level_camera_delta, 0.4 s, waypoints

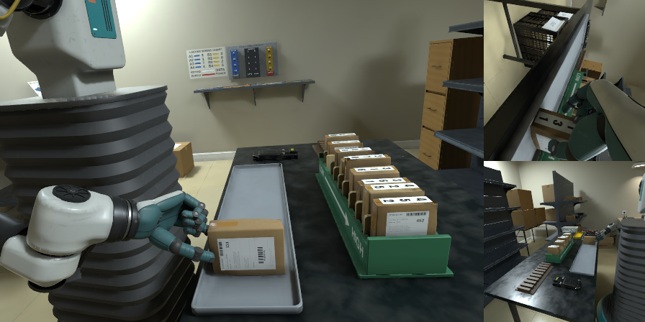R -79 286 445, 84 53 -6, 8 0 100, 29, tips 15 16 124, 15 77 125, 6 44 74, -10 40 66, -22 39 59. Base. Camera 1093, -3 31 95, 100 9 0

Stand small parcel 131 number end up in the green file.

R505503499500500500490t500508500i500493500m500500500r500500500l500500500 B500500500
